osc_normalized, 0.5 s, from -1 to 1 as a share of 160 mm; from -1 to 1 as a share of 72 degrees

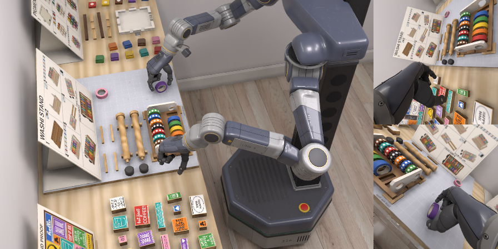R 510 -99 45, -5 15 -99, 95 32 0, 36, tips 15 12 124, 15 82 125, 7 43 74, -10 41 65, -22 39 59. L 521 369 162, 22 26 -94, -75 66 0, 34, tips 15 -13 124, 15 -80 126, 6 -44 74, -10 -40 66, -21 -39 60. Base. Camera 578 1304 1476, -8 -64 -77, -99 14 -2

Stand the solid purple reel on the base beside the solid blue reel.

[-0.007, 0.002, -0.006, 0.008, 0.004, -0.010, 0.40, -0.006, 0.031, 0.000, 0.000, -0.033, 0.000, 0.000, 0.000, 0.000, 0.000, 0.000, 0.000, 0.000, 0.000, 0.000, 0.000, 0.000, 0.000, 0.000, 0.000, 0.000, 0.30, 0.000, 0.000, 0.000, 0.000, 0.000, 0.000, 0.000, 0.000, 0.000, 0.000, 0.000, 0.000, 0.000, 0.000, 0.000, 0.000, 0.000, 0.000]
